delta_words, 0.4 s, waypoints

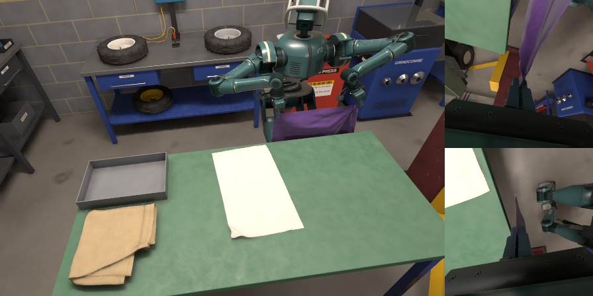R 245 872 1149, 11 99 0, -12 2 99, 2. L 684 857 1207, 53 84 6, -15 2 99, 3. Base. Camera 1823, -3 69 73, 100 5 0

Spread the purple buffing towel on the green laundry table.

R down 38 open 3 L right 1 down 39 close 1 B500500500
